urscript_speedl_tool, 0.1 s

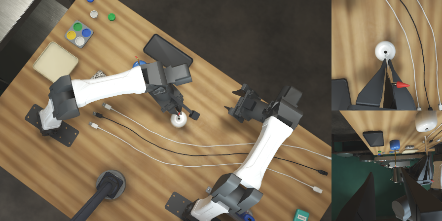R 217 1110 170, -71 54 45, -47 10 -87, 50. L 50 1145 134, 22 94 -26, -78 0 -63, 5. Camera 1281, 1 99 12, 100 -1 0

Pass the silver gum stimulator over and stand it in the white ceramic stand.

speedl(in_tool([0.000, 0.000, 0.000, 0.00, 0.00, 0.00]), a=5) # right
rq_move(86) # right
speedl(in_tool([0.011, 0.000, 0.047, -0.01, 0.01, 0.03]), a=5) # left
rq_move(255) # left
